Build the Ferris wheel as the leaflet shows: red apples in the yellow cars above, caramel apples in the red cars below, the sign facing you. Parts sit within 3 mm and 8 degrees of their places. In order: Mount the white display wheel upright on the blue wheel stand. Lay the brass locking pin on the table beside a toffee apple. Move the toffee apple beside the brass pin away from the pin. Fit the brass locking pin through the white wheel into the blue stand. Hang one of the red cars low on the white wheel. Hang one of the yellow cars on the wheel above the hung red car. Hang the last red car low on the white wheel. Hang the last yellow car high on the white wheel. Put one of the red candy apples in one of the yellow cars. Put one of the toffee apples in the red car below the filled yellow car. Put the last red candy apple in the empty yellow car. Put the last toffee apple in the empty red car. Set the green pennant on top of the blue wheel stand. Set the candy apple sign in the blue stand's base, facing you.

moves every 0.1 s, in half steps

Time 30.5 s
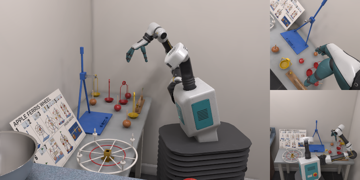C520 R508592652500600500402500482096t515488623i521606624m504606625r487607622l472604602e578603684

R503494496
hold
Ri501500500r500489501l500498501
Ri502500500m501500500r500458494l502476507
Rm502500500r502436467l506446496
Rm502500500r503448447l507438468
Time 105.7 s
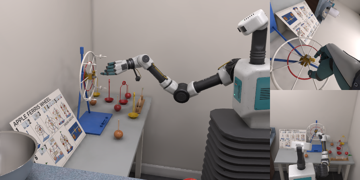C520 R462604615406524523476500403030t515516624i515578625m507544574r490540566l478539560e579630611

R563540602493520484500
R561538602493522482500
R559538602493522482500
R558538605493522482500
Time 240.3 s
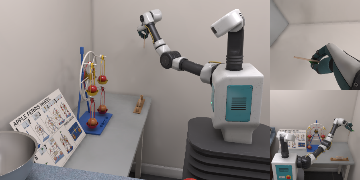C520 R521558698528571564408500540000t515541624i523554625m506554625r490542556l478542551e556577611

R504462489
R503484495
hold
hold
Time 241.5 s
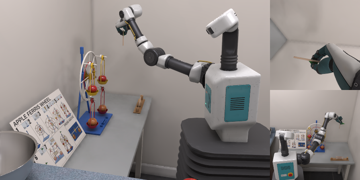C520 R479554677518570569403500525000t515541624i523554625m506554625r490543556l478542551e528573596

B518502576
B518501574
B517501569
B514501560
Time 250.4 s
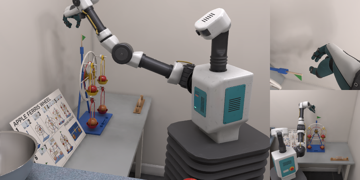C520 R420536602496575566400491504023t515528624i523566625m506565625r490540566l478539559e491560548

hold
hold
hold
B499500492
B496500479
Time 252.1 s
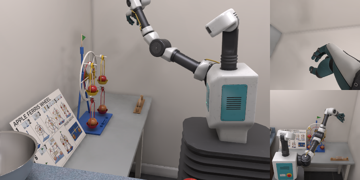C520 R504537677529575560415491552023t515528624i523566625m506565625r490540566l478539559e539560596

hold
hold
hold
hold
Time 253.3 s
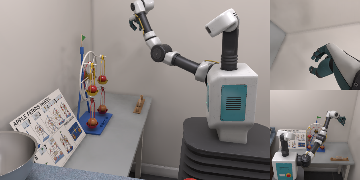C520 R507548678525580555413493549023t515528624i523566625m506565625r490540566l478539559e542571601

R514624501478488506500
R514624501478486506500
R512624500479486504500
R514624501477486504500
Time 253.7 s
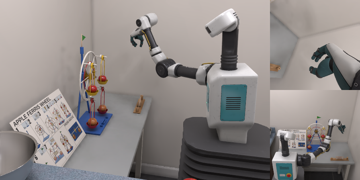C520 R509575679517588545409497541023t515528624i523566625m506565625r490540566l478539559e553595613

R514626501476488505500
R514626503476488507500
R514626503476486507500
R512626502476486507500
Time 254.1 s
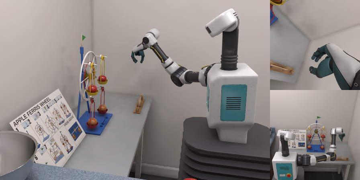C520 R511603679511594531405500532023t515528624i523566625m506565625r490540566l478539559e579608624

R512626502476486507500
R512628502476488507500
R511626504476488507500
R511624506478488508500
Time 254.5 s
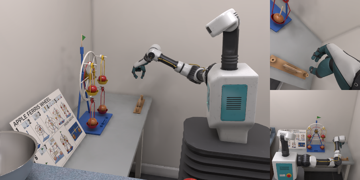C520 R513631679505599516403502523023t515528624i523566625m506565625r490540566l478539559e601605629

R511622506478488508500
R511618504480488506500
R508596502485490505500
R504568501491494502500
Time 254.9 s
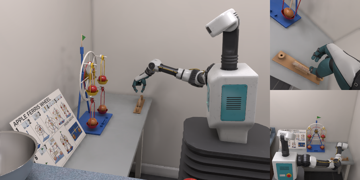C520 R515655679501600502401500514023t515528624i523566625m506565625r490540566l478539559e602612627

R502532498
hold
R503496496500500500500
hold
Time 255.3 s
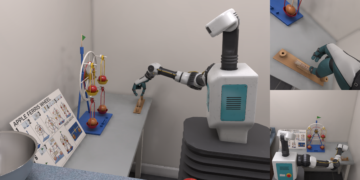C520 R515660679500600500401500513023t515528624i523566625m506565625r490540566l478539559e600614626

hold
hold
R508520500500502502500
R514544501500504502500
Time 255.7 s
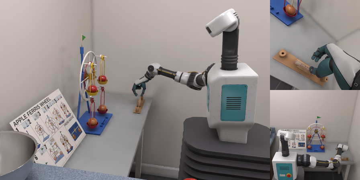C520 R515662680500600500401500513023t515528624i523566625m506565625r490540566l478539559e600615626

R512550500500504500500
R506540499
R503522496
R501504496
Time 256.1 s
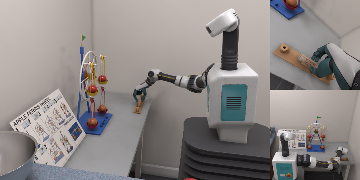C520 R516671680500600500401500515023t515528624i523566625m506565625r490540566l478539559e600619624

hold
hold
Rt500505500i500496500m500495500
hold
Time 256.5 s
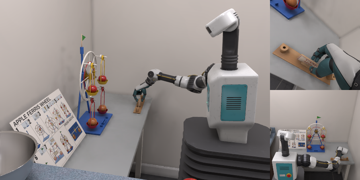C520 R516671680500600500401500515019t515530624i523564625m506563625r490540566l478539559e600619624

Rt500505500i500495500m500495500
Rt500505500i500495500m500495500
Rt500504500i500495500m500495500
Rt500504500i500495500m500495500
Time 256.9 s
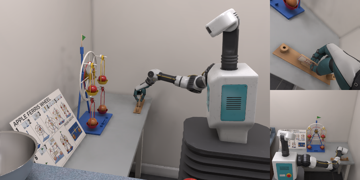C520 R516671680500600500401500515007t515536624i523558625m506557625r490540566l478539559e600619624

Rt500505500i500495500m500495500
Ri500495500m500495500
Ri500495500m500498500
Rt500505498i500498499m500498498
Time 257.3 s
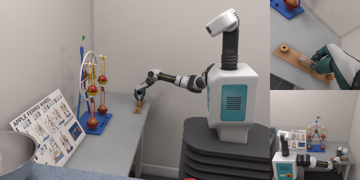C520 R516671680500600500401500515002t515537625i524554626m506554626r490540566l478539559e600619624

R503496496t501512496i499496498m500496497r500500497l501500498
Rt502518493i498494497m500493496
Ri498493497m499492496r500500497l501501497
Rt502517493i498492496m499491496r500500497
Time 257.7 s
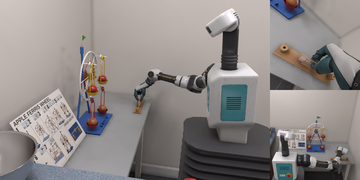C520 R516671680500600500401500515000t515540624i523554625m506554625r490540563l479539557e600619624

Rr500500497l501500498
Rr500500497l500500498
Rr500500497l500500498
hold
Rr500501497l500501498
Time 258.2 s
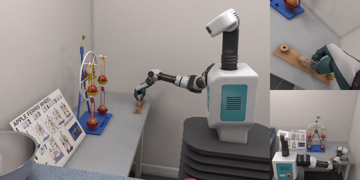C520 R516671680500600500401500515000t515540624i523554625m506554625r490540559l479540554e600619624

R503492496
R503474496
R500456492502500502500r500501498l500501498
R484448470503498507500
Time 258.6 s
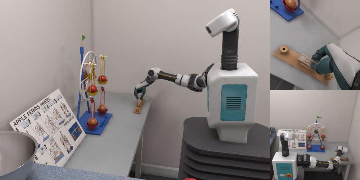C520 R516667680499600500401499515000t515540624i523554625m506554625r490541557l478541552e602616625

R464452444502496511500
R447458418501494515500r499502499
R438464402501494516500
R438474394502496519500
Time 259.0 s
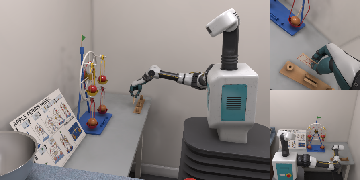C520 R505659665490600502401490511000t515540624i523554625m506554625r490543556l478542551e606615626

R439482388502496521500
R443492387502498523500
R443498385502500523500
R445506385502500523500
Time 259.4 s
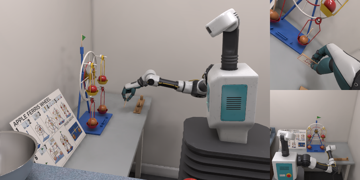C520 R492657642475597503404475510000t515540624i523554625m506554625r489543556l478542551e605628619

R445512387502502523500
R443516387502504521500
R443518389502504519500
R442520393502504519500
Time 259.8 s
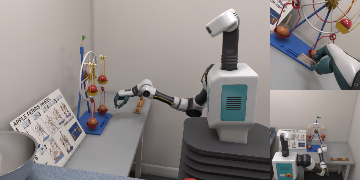C520 R479660618461592505409461512000t515540624i523554625m506554625r489543556l478542551e595650597

R445522399502504519500
R453522419503504515500
R466518444502504511500
R481510472501502506500
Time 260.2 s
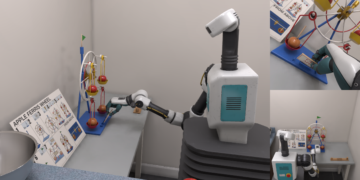C520 R469665602452587508414451514000t515540624i523554625m506554625r489543556l478542551e585660574

hold
hold
hold
hold
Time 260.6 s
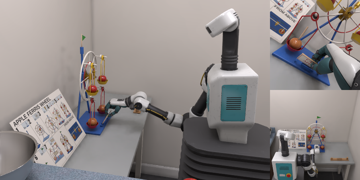C520 R468666601451587508414450514000t515540624i523554625m506554625r489543556l478542551e585660572

R501504504505498503500
R500512510507496504500
R496516509505496503500
R493510503
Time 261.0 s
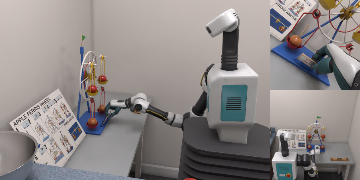C520 R467668603449585510415448510000t515540624i523554625m506553625r489543556l478542551e586660573

R496504499
R498502498
hold
hold
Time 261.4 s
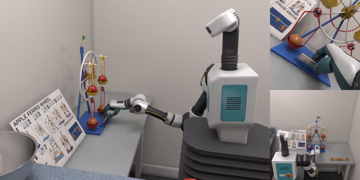C520 R466669603449585510415448510000t516540624i523554625m506553625r489543556l478542551e585660573

R496496499498500489500
R492494500496500477500
R486492499496500471500t501516494i499492497
R486494499496500467500
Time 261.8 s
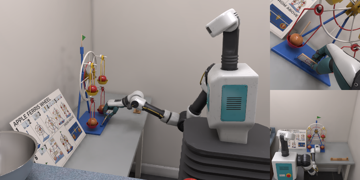C520 R465669603460591508409459511000t516540624i524554625m506553625r489543556l478542551e579658573

R486496499494500466500
R485498501494500466500
R485500501494500466500
R486500499496500469500
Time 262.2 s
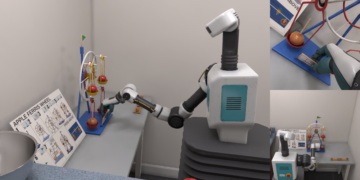C520 R463669604483598504402483512000t516540624i524554625m506553625r489543556l478542551e565651573

R490500500497500475500
R492500498498500481500
hold
R500496498
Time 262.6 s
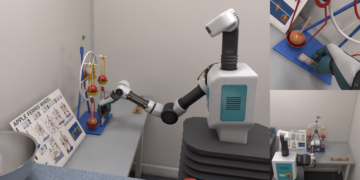C520 R461670604498600502401497512000t516540624i524554625m506553625r489543556l478542551e557646572

hold
hold
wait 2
Rt501508497i499496499m500495498
Rt500501500i500499500m500499500
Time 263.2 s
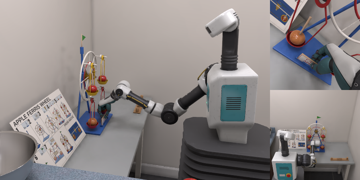C520 R461670604497600502401497512000t516540624i524554625m507553625r489543556l478542551e557646572

Rt500498500i500502500m500502500
Rt500496500i500504500m500504500
Rt500490499i501512500m500512499r500499502l500499501
Rt499489500i500511500m500512500r501496504l501497503
